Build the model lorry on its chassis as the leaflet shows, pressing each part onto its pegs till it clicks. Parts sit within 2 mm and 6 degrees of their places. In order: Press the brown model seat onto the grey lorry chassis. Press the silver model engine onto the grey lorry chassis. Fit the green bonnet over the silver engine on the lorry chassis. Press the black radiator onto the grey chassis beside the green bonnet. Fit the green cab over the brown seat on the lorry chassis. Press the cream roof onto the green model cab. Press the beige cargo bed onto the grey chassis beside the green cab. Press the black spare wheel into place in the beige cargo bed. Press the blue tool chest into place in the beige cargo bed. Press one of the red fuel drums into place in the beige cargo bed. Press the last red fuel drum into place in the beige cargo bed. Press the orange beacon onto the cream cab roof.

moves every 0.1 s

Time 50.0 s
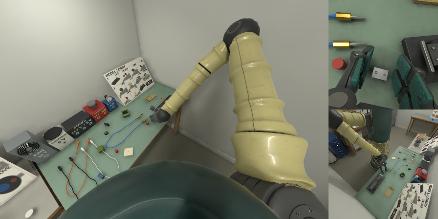C549 R483676379468579553585500552044e574537366

R500500500500500500476
hold
hold
hold
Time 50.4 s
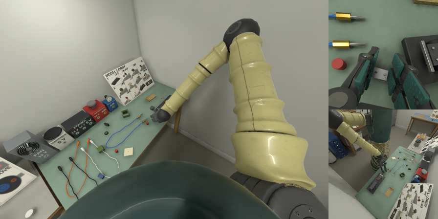C549 R483676379468579553585500552027e574537366

hold
hold
R501484501500497500492
R502468504500493500500
R506460513500489500500e516454478
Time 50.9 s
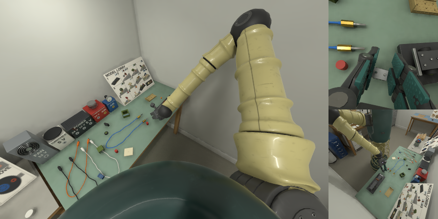C549 R483669379465579551583500556027e577530362

R510461522499487500500e519455475
R515469532499486499500e523464477
R519478539500485500500e522476481
R521488541500486500500e520488487
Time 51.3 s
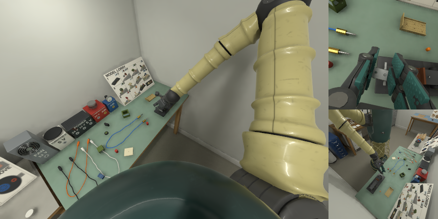C549 R491655395454579541567500574027e586515353

R521498539500487500500e517500495
R514510527500490500500e513513503
R507519512500494500500e510521508
R502515504
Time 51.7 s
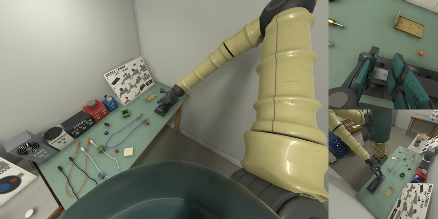C549 R496660404450579535557500582027e592519353

hold
hold
hold
hold
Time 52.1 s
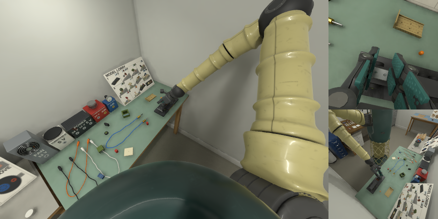C549 R496660404450579535557500582027e593520354

R499500500500499500500
R499501499
R500504499
R500506500
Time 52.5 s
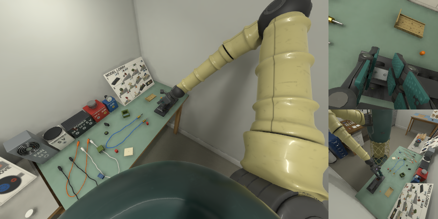C549 R496662404449579535556500583027e593521354

R500505500
R499503500
R499502499
R499504499
